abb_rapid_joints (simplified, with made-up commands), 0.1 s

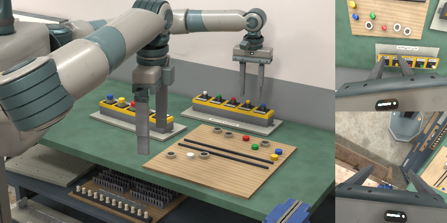R joints 113 39 -87 116 -66 97 -102, 495 -166 311, 0 0 -100, 0 100 0, 128. L joints 87 65 -81 71 86 -95 90, 621 619 135, 0 1 -100, -100 10 0, 47. Torso joints 710. Base. Camera 807 -1221 820, -24 89 -38, 97 25 0
T_ROB_R: MoveAbsJ [113.2,39.4,-87.4,115.6,-66.3,97.5,-101.7], v10, fine, tool0;
T_ROB_R: g_MoveTo 128.0;
T_ROB_L: MoveAbsJ [86.5,65.3,-80.7,71.1,86.2,-94.9,89.8], v10, fine, tool0;
T_ROB_L: g_MoveTo 47.5;
Set_torso [709.9];
Set_base [0.0,0.0,0.0];

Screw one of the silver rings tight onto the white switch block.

T_ROB_R: MoveAbsJ [113.2,39.4,-87.4,115.6,-66.3,97.5,-101.8], v10, fine, tool0;
T_ROB_L: MoveAbsJ [86.5,70.6,-81.6,84.1,88.4,-95.0,109.7], v600, fine, tool0;
Set_base [0.0,-0.1,0.0];
